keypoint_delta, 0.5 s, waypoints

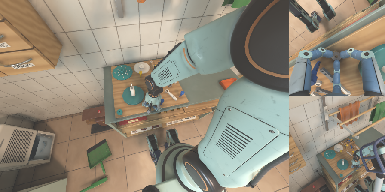R 50 576 260, 0 100 0, -68 1 73, 21, tips 0 -19 133, 15 9 133, -17 10 133. Base. Camera 596, 0 87 50, 100 0 0

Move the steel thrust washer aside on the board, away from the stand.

R500483502490501511510501489t500503497i495497496m505497496 B500500500
